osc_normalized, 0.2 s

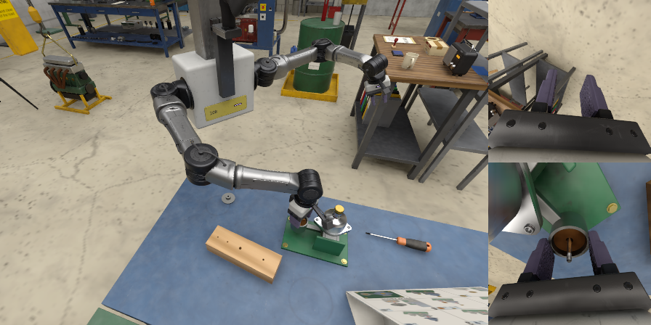R 621 -3 96, 0 0 -100, 19 -98 0, 51. L 389 652 249, 27 32 -91, -64 -65 -42, 36. Base. Camera 909 -386 787, -63 36 -69, 51 86 -2

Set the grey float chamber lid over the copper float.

[-0.014, -0.070, 0.159, -0.006, -0.017, -0.014, -0.08, 0.115, -0.183, 0.001, -0.034, 0.009, -0.018, 0.07, 0.000, 0.000, 0.000]
